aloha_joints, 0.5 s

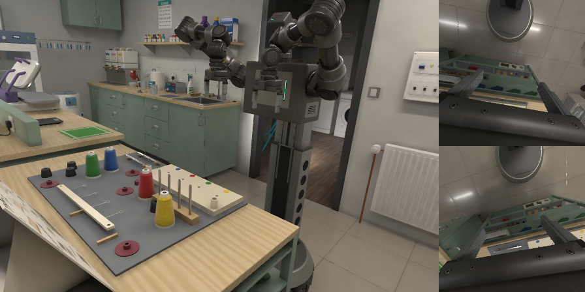R joints 131 30 -93 138 -73 36 -157, 342 -173 302, 1 0 -100, 0 100 0, 110. L joints 130 16 -89 141 -65 32 -137, 297 98 282, 0 0 -100, 0 100 0, 110. Torso joints 777. Base. Camera 1263 813 476, -67 -68 -30, -72 69 4
[2.268, 0.280, -1.554, 2.463, -1.129, 0.563, -2.392, 1.00, 2.286, 0.517, -1.623, 2.409, -1.275, 0.633, -2.739, 1.00, 0.777, 0.000, 0.000, 0.000]

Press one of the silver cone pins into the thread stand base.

[2.267, 0.282, -1.555, 2.464, -1.129, 0.563, -2.394, 1.00, 2.286, 0.514, -1.623, 2.406, -1.275, 0.633, -2.739, 1.00, 0.777, 0.104, 0.005, 0.099]
